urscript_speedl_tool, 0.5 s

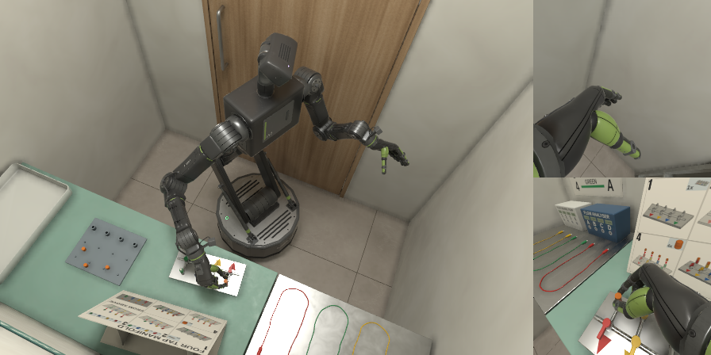R -111 1463 400, 64 77 -3, -8 3 -100, 3, tips 16 34 125, 16 59 125, 6 45 66, -10 42 59, -21 40 53. L 577 1359 851, 34 49 -80, -90 -9 -43, 96, tips 15 12 123, 21 -106 124, 4 -106 125, -13 -107 122, -28 -104 102. Base. Camera 1542, 3 86 50, 100 -3 0

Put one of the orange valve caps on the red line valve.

speedl(in_tool([0.000, 0.000, 0.003, 0.00, 0.00, 0.00]), a=5) # right
rq_move(203) # right
set_thumb([-0.001, -0.028, 0.002]) # right
set_index([-0.002, 0.025, 0.003]) # right
set_middle([-0.001, 0.002, 0.007]) # right
set_ring([0.000, -0.004, 0.006]) # right
set_little([-0.001, 0.000, 0.006]) # right
speedl(in_tool([0.000, 0.000, 0.000, 0.00, 0.00, 0.00]), a=5) # left
rq_move(0) # left
set_thumb([0.000, 0.000, 0.000]) # left
set_index([0.000, 0.000, 0.000]) # left
set_middle([0.000, 0.000, 0.000]) # left
set_ring([0.000, 0.000, 0.000]) # left
set_little([0.000, 0.000, 0.000]) # left
set_base([0.000, 0.000, 0.000])
